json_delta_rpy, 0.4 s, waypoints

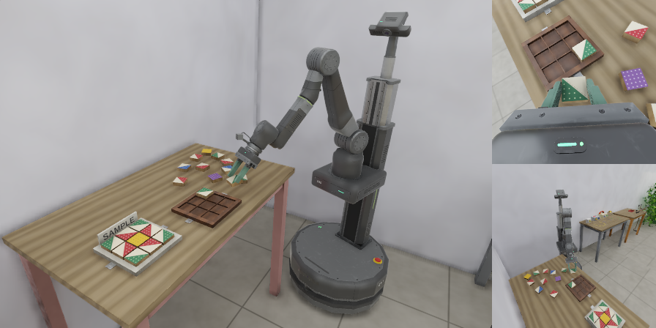R 667 -138 77, 66 -9 -75, -18 -98 -4, 49. Base. Camera 1351 738 666, -59 -69 -43, -76 65 1

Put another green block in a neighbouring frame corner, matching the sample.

{"arm": {"position": {"x": 45.2, "y": 29.5, "z": -2.2}, "rotation": {"roll": -1.2, "pitch": -5.7, "yaw": 16.8}, "grip": 0.35}, "base": {"forward": 0.0, "left": -0.2, "turn_left": 0.0}}
